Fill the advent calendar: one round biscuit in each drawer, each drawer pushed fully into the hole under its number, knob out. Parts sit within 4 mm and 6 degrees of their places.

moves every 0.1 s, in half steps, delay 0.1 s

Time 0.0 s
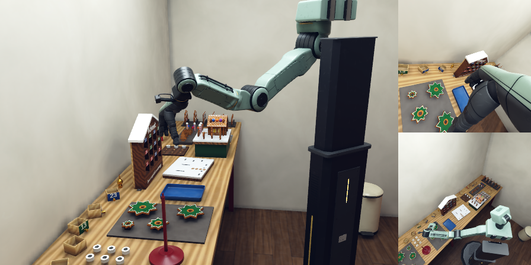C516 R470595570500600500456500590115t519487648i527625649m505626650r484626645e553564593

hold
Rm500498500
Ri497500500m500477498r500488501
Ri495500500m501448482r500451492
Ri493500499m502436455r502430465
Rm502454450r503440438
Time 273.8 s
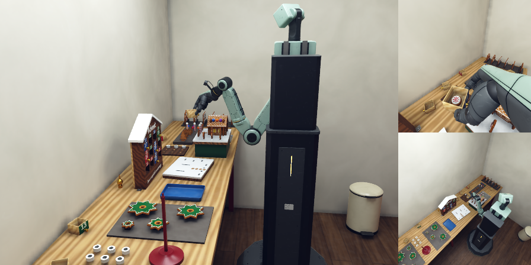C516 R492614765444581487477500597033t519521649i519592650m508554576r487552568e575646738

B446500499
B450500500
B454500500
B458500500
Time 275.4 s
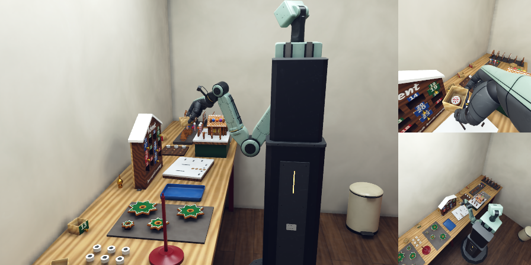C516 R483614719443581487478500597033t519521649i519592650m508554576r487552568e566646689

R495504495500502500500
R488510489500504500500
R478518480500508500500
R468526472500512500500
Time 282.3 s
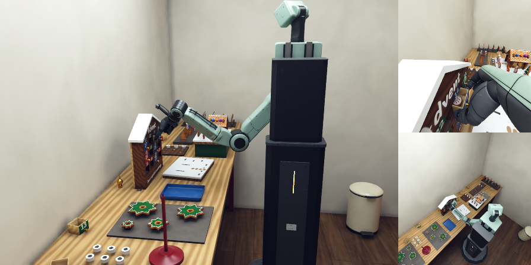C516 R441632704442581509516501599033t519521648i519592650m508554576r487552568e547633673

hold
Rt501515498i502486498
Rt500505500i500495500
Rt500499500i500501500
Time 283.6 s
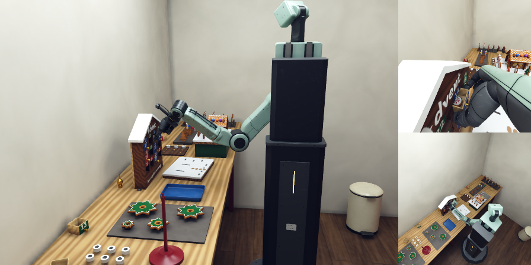C516 R441632704442581509516501599042t519514649i519599650m508552584r487549574e547633673

R521500497498500500500
R529496493492494500500m500500502r500500502
R530490489486486499500
R517492480488490497500m500500501r500500501
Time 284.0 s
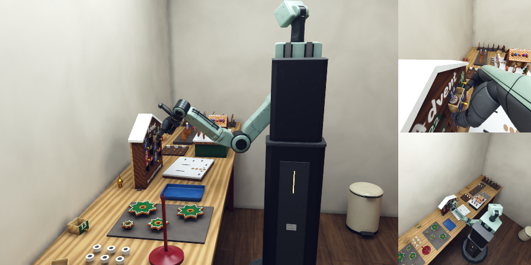C516 R445632703442581505514503599043t519514649i519599650m508552589r487548579e550635673

R501496469
R487500470
R481500477
R478500490
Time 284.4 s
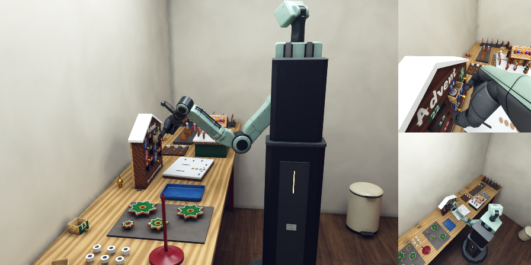C516 R446631697443582498509508599043t519514649i519599650m508552589r487548580e549635672

R478500499
R477498501
R477498501
R481500502
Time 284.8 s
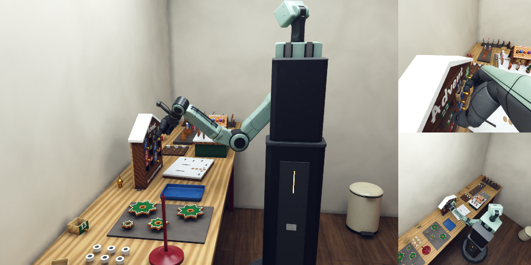C516 R441631696443582499510508599043t519514649i519599650m508552589r487548580e546632671

R487500501
hold
R498500501i501500500
hold
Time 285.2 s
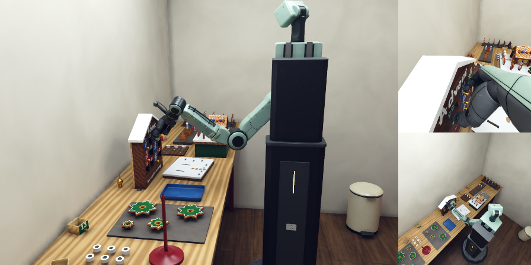C516 R439631696443582499510508599043t519514649i518598650m508552589r487548580e544630671

Ri502500500
R500500500
R508500500
R519500497i502500501
R534502494i500500501
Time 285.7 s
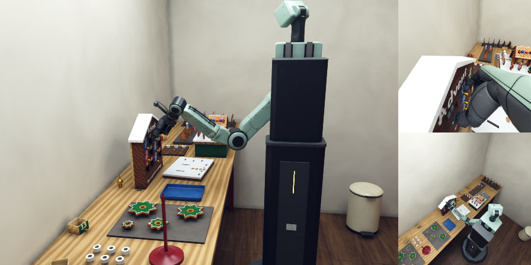C516 R439631696443582499510508599043t519514649i520598650m508552589r487548580e545630672

R545498494502498500500t500499500i499502500
R547492503502494499500t500497500i499503500
R545486517506488493500
R547476534509482488500i500501500
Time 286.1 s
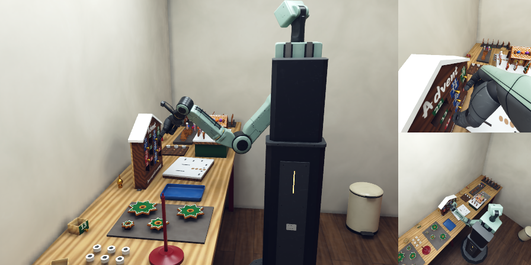C516 R448630696443582498507507599044t519513649i520600650m508552589r487548580e550636672

R553470546514478487500
R553464552515476487500
R555462553516474485500
R555464553518474486500
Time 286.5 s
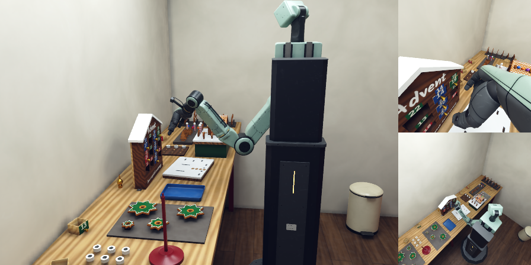C516 R460624705451587498491498600047t519511649i519601650m508552589r487548580e554639677

R555464553519474488500
R557464551519474488500
R559464552519474490500
R559464552520474493500
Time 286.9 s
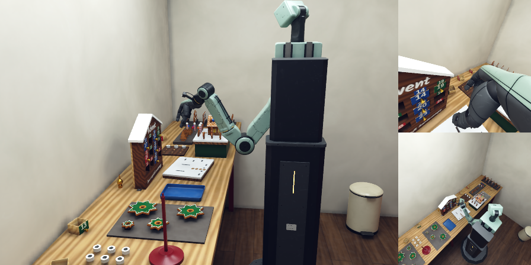C516 R473616717460591501470486594047t519511649i519601650m508552589r487548580e557641684

R559464552520474493500
R559466552520474493500
R560468550520476495500
R553470544519478497500
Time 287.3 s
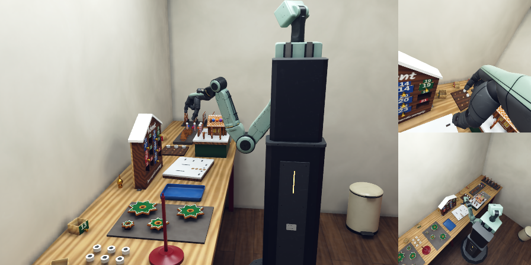C516 R487608729464593508450474583047t519511649i520601650m508552589r487548580e561642692

R545474536515482498500
R531482524511488498500
R517490514506492499500
R509496506
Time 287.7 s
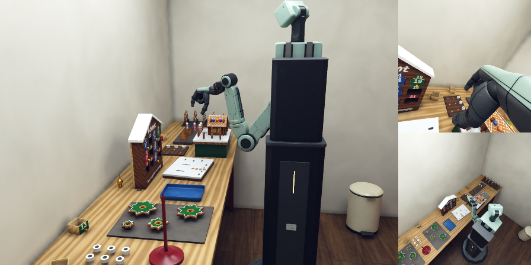C516 R497602737464592514439465571047t519511649i520601650m508552589r487548580e564642700

hold
R500500500500500500500
hold
hold
B504500500
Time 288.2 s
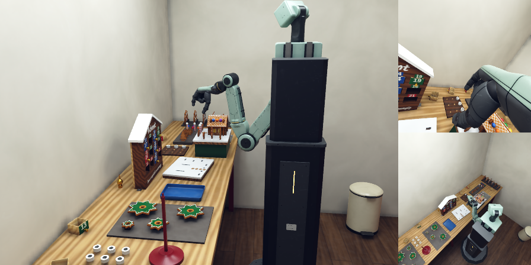C516 R498602738464592514438464570047t519511649i520601650m508552589r487548580e564642701

B510500500
B517500501
R501500506500500500500 B523500501
R501500504 B530500502
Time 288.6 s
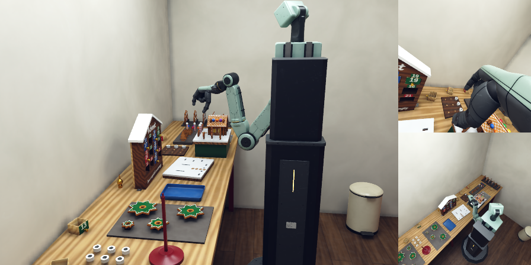C516 R498602743464592515438464569047t519511649i520601650m508552589r487548580e565642705

B536500502
B542500502
B547500502
B551500503
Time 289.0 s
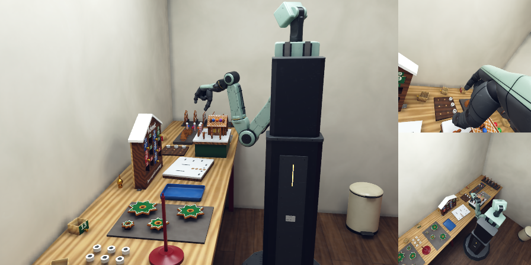C516 R501602759464592515437464569047t519511649i520601650m508552589r487548580e568642720

B554500503
B558500503
B560500503
B561500503
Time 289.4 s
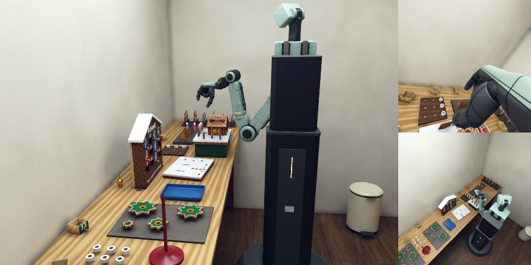C516 R505602783463592514437464569047t519511649i520601650m508552589r487548580e572642744

B562500503
R500500500 B562500503
B561500503
B560500503
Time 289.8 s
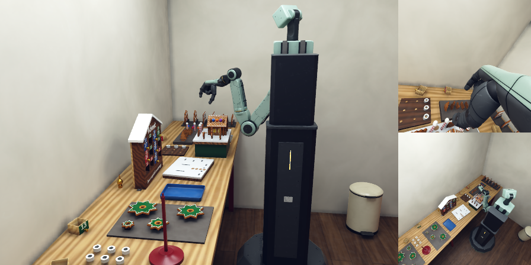C516 R509602810463592514436464568047t519511649i520601650m508552589r487548580e576642771

B557500503
B554500503
B550500503
B545500503
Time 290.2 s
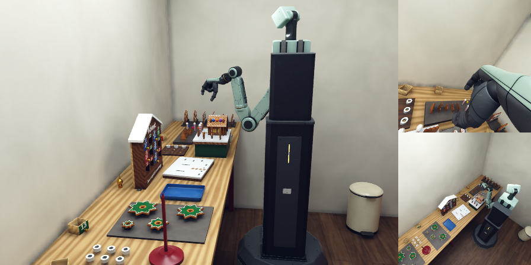C516 R513602834463592513435464568047t519511649i520601650m508552589r487548580e580642796

B540500502
B535500502
B529500501
B523500501
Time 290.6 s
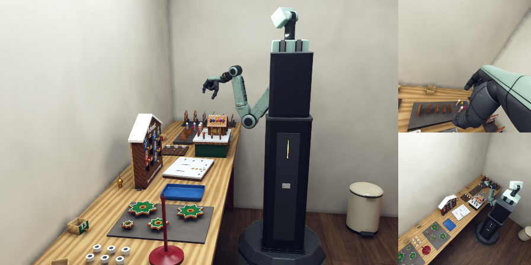C516 R515602850463592513435464567047t519511649i520601650m508552589r487548580e583642814

B516500501
B509500500
hold
hold
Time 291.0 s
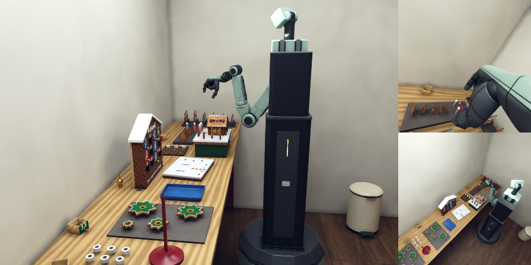C516 R516602856463592513435464567047t519511649i520601650m508552589r487548580e584642821

hold
hold
hold
R504506509500496498500
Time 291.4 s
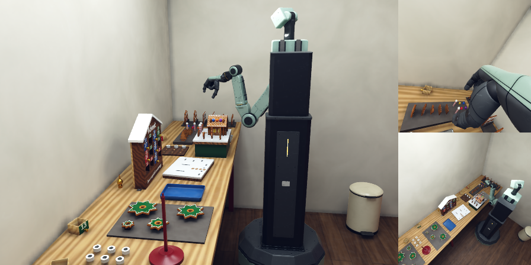C516 R516602855463592513435464567047t519511649i520601650m508552589r487548580e584642821

R506514518501490496500
R507522529501482494500
R511528538502478492500
R517536549502474490500
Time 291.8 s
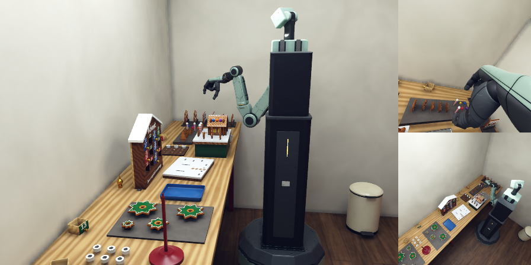C516 R517606860466593511427466560047t519511649i520601650m508552589r487548580e587643825

R519542556505468489500
R519544558505466489500
R517544556505466489500
R517544556507466489500
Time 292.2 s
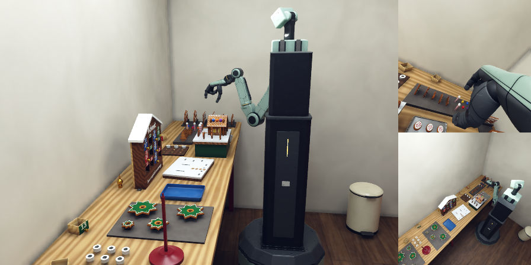C516 R521615872472596506412472539047t519511649i520601650m508552589r487548580e595645834

R517544558509466490500
R519544558508466492500
R521544559508466492500
R521544557510468492500
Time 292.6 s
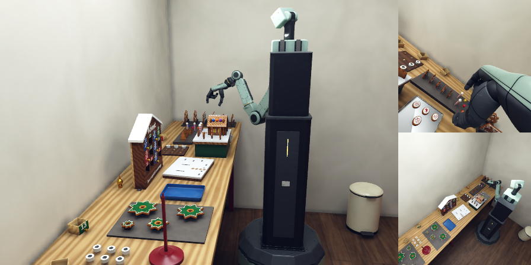C516 R525625885478597505403478512047t519511649i520601650m508552589r487548580e601644841

R519544556512468493500
R517544556512466493500
R517544556512466493500
R519544556514466495500
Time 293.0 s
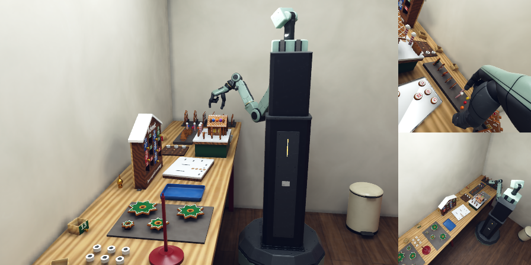C516 R530635898482598508403483484047t519511649i520601650m508552589r487548580e604641848

R521544557514466495500
R522542555514468495500
R518542554513468497500
R517544556515466499500
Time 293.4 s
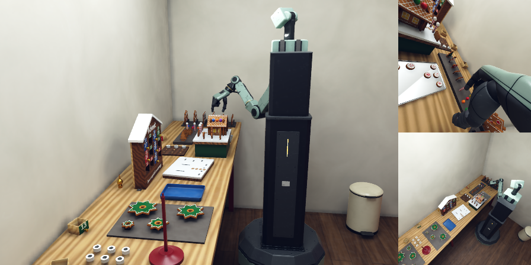C516 R534645911482598513410489458047t519511649i520601650m508552589r487548580e605637855

R520544554515466499500
R522544555515466499500
R522544555515466499500
R520542552514470501500
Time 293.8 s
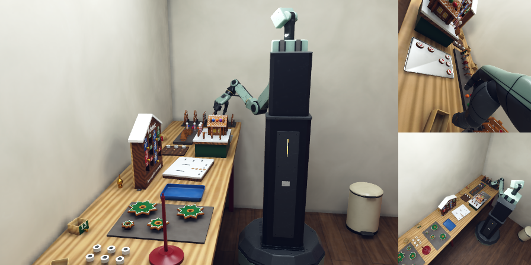C516 R538656923478596518425495434047t519511649i520601650m508552589r487548580e606631863

R516538545512474503500
R513536530508482500500
R508534516506490499500
R502532507
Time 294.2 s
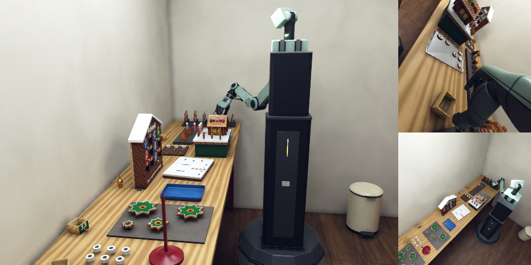C516 R542664932474594520437499422047t519511649i520601650m508552589r487548580e606625870

R500524502
R500514498
R502504499
hold
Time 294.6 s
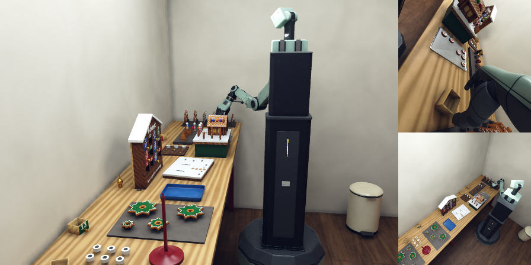C516 R542669932473594521438500422047t519511649i520601650m508552589r487548580e606625870

hold
R500506500
R498514500500498500500
R500526502
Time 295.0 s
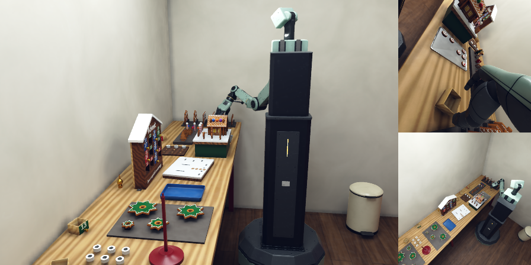C516 R542670933473594521438500421047t519511649i520601650m508552589r487548580e606625870

R500534502
R502538500
R500538500
R500528500
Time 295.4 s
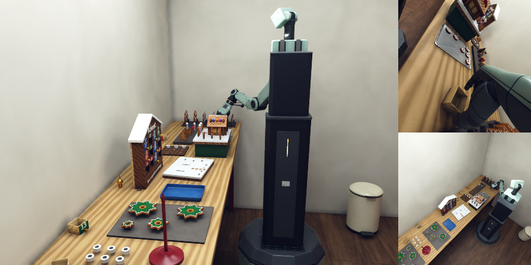C516 R542678933473594521439500421047t519511649i520601650m508552589r487548580e606625870

R500516500
hold
hold
Rt500502500i500499500
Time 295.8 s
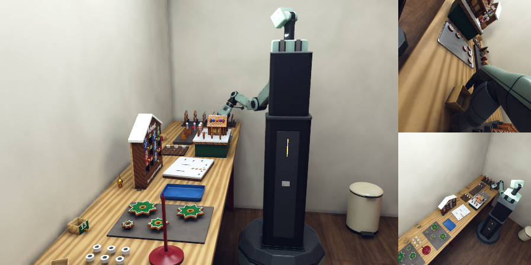C516 R542681933473594521439500421047t519511649i520601650m508552589r487548580e606626869

R500500500t500506500i500496500
R502500500t500509500i500492500
Rt500511500i500490500
Rt500501500i500498500
Rt500504499i500496499m500500499r500500499
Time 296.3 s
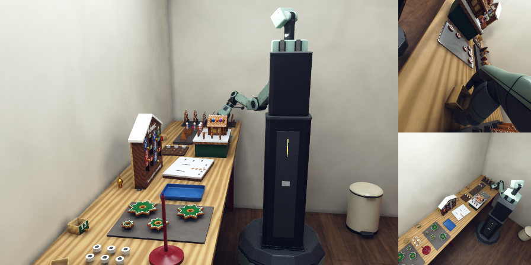C516 R542681933473594521439500421035t519519649i519594650m508552589r487548580e607626869

Rt501510499i501490499m500500496r500500496
Rt501515498i502485498
Rm500500496r500500496
Rt501516498i502484498m500500496r500500497
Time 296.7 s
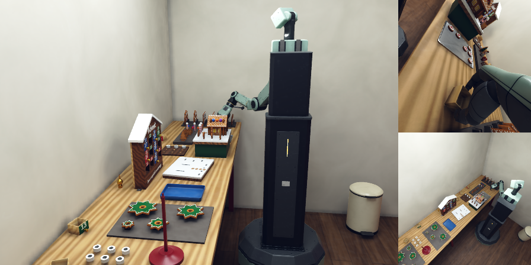C516 R542681933473594521439500421033t520520648i520592650m508552586r487549576e607626869

Rm500500496r500500497
Rm500500496r500500497
Rm500500496r500501497
R498498500
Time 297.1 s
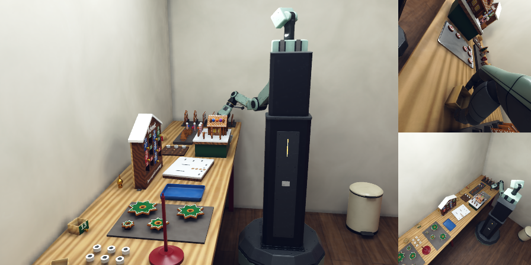C516 R542681933473594521439500421033t519520649i520592650m508552581r487549572e607626869

R498488500m500500497r500501497
R500476500
R500460498m500501498r500501498
R500450498
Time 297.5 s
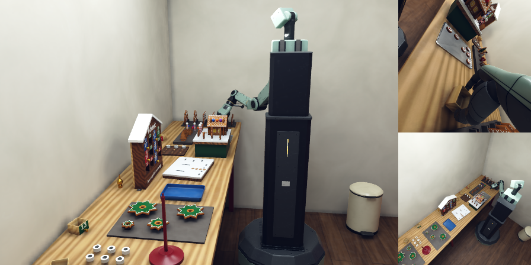C516 R542677933473594521439500421033t519520649i520592650m508552577r487550569e606626869

R501460496500508500500m500502499r500502499
R503476495500516500500
R505488489500526500500
R503492486500532500500
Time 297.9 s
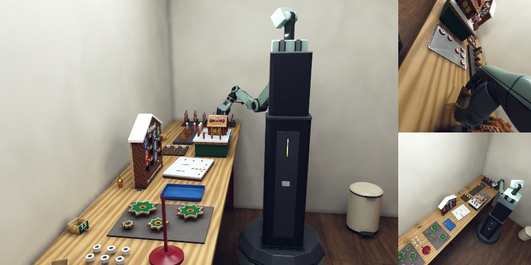C516 R542669932475594524432500427034t519520649i520592650m508554576r487552568e607628868

R504494484500534502500
R506494485500536502500
R506498485500538500500
R504500484500538500500
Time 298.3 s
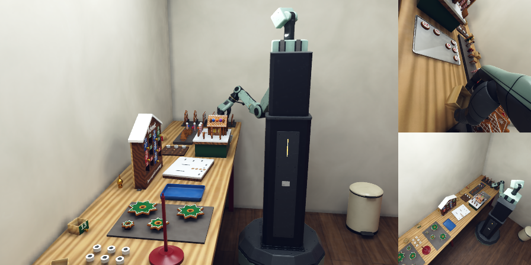C516 R544668929482594529414500448034t519520649i520592650m508554576r487552568e611637859

R504500483500536500500
R504500484500536500500
R504500484500536500500
R504498484502536500500
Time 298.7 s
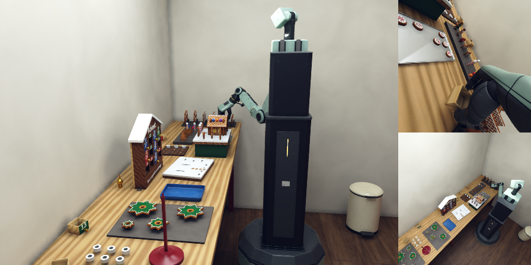C516 R545668926492594533403500475034t519520649i520592650m508554576r487552568e613644849

R503498486502536500500
R504498484500536500500
R506498485500536500500
R503498486500536500500
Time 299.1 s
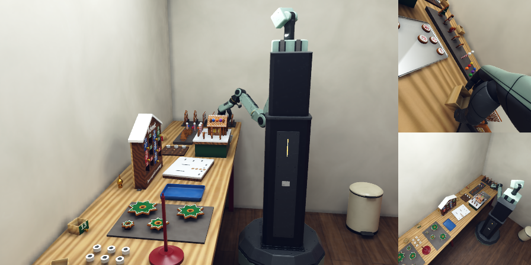C516 R546667922501594534400500504034t519520649i520592650m508554576r487552568e614649840

R503496486500536500500
R503496486500536498500
R503496486500536498500
R504496484500536500500
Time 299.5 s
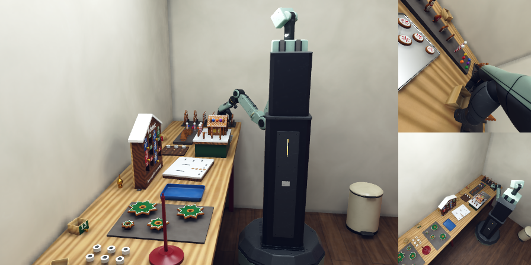C516 R548667919511594532405500532034t519520649i520592650m508554576r487552568e614651834

R504496484500536500500
R503494486502536500500
R503494488500536498500
R503496486500538498500
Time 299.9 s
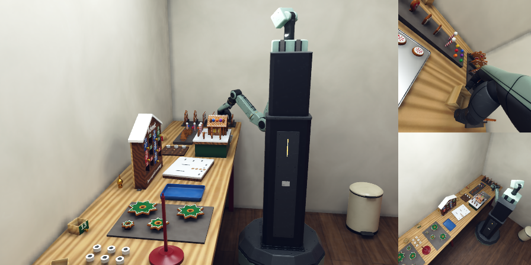C516 R549666916519594528418500557034t519520649i520592650m508554576r487552568e613653829

R503494486500538500500
R505494487500536500500
R505494489500536498500
R505496489500536498500
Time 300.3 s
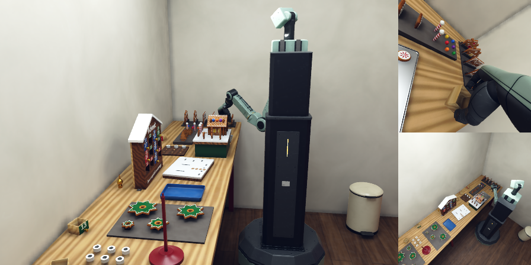C516 R550665913527594521438500578034t519520649i520592650m508554576r487552568e610652827

R505496489500534500500
R505498489500532500500t502516498
R502504490500524498500
R501510494500516498500
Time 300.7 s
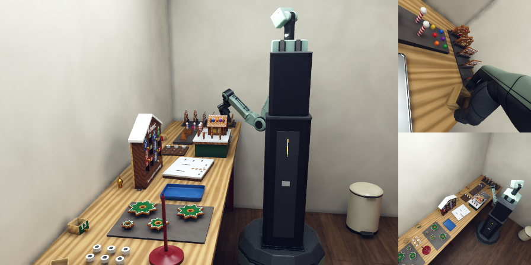C516 R551664910531594514460500592034t520521649i520592650m508554576r487552568e606651827

R500518498500508500500
R500522500
R502514500
hold
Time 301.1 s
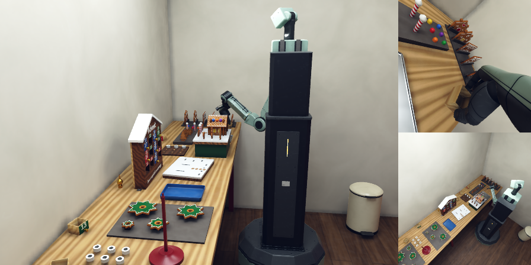C516 R552668909532594512465500594034t520521649i520592650m508554576r487552568e606651826

R500500498
hold
R502500500
hold
